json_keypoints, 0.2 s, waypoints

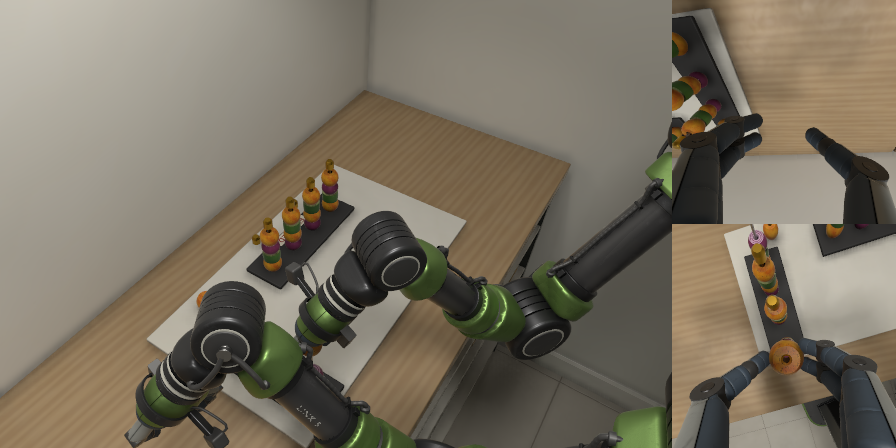R 532 124 185, 32 -12 -94, -34 -94 0, 29, tips 0 -23 145, 12 23 147, -12 24 146. L 643 301 191, 32 -12 -94, 34 94 0, 47, tips 0 32 145, 12 -31 147, -12 -31 146. Base. Camera 300 519 900, 30 -63 -71, -90 -43 0
{"right": {"points": [494.0, 137.7, 298.3, 540.6, 146.6, 185.4, 523.7, 100.5, 185.5], "thumb": [0.0, -22.7, 145.1], "index": [11.5, 23.5, 146.8], "middle": [-11.5, 23.6, 146.3]}, "left": {"points": [605.1, 315.1, 304.3, 654.6, 332.4, 191.3, 631.8, 269.7, 191.4], "thumb": [0.0, 32.4, 145.3], "index": [11.5, -31.4, 146.5], "middle": [-11.5, -31.5, 146.4]}, "base": [0.0, 0.0, 0.000]}

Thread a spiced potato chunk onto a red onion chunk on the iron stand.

{"right": {"points": [493.7, 137.9, 278.2, 538.1, 139.5, 165.5, 526.2, 107.5, 165.5], "thumb": [0.0, -13.8, 142.4], "index": [11.5, 15.5, 144.8], "middle": [-11.5, 17.9, 144.9]}, "left": {"points": [605.8, 315.0, 305.0, 655.0, 332.3, 191.9, 631.3, 269.7, 191.8], "thumb": [0.0, 31.2, 145.2], "index": [11.5, -31.7, 146.5], "middle": [-11.5, -31.0, 146.4]}, "base": [-0.1, -0.2, 0.000]}
